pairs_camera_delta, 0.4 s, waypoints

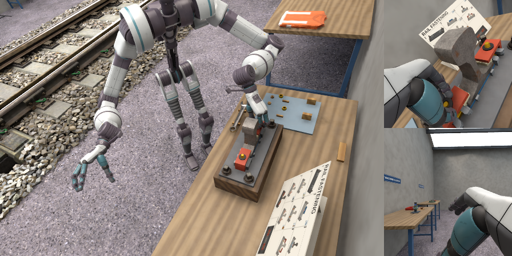R -411 236 1050, 25 96 -14, -70 8 -71, 119, tips 21 -14 152, 30 130 154, 6 130 155. L 327 -26 1239, 17 68 71, -52 -55 65, 26, tips 22 -35 154, 30 -79 155, 6 -82 154. Base. Camera 1112, -17 -68 -71

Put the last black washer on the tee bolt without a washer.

R: thumb thumb_x=+0 thumb_y=+0 thumb_z=+0 index index_x=+0 index_y=+0 index_z=+0 middle middle_x=+0 middle_y=+0 middle_z=+0 | L: position x=+0 y=+0 z=+0 grip=+4 thumb thumb_x=+0 thumb_y=+3 thumb_z=+0 index index_x=+0 index_y=-3 index_z=+0 middle middle_x=+0 middle_y=-3 middle_z=+0
